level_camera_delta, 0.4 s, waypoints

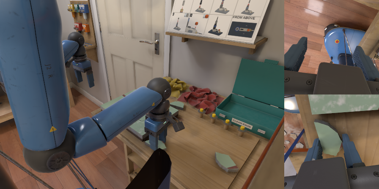R 41 482 470, 0 100 0, 64 0 77, 42. L -321 406 850, 0 100 0, 78 0 -63, 94. Base. Camera 1318, -2 50 86, 100 4 0

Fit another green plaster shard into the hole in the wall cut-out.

R500480500500501500490 B500500500
